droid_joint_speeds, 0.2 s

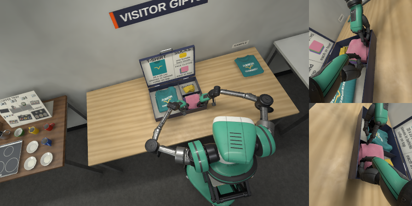R joints 95 36 -82 99 86 -68 -5, 514 -22 854, -7 -17 -98, 38 91 -18, 0, tips 33 78 94, 29 110 121, 6 40 64, -10 37 59, -22 37 55. L joints 87 66 -72 112 92 -62 -11, 511 179 875, -3 4 -100, -57 82 5, 0, tips 33 -78 94, 29 -109 121, 5 -40 63, -10 -37 59, -22 -37 54. Torso joints 166. Base. Camera -128 337 2270, 48 4 -87, -21 -97 -16

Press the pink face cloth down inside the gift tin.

[0.00, 0.00, 0.00, 0.00, 0.00, 0.00, 0.00, 1.00, 0.000, 0.000, 0.000, 0.000, 0.000, 0.000, 0.000, 0.000, 0.000, 0.000, 0.000, 0.000, 0.000, 0.000, 0.000, 0.05, -0.01, 0.05, 0.00, 0.05, -0.08, 0.01, 1.00, 0.000, 0.000, 0.000, 0.000, -0.005, -0.004, 0.000, 0.000, 0.000, 0.000, 0.000, 0.000, 0.000, 0.000, 0.000, 0.000, 0.000, 0.000, 0.00]
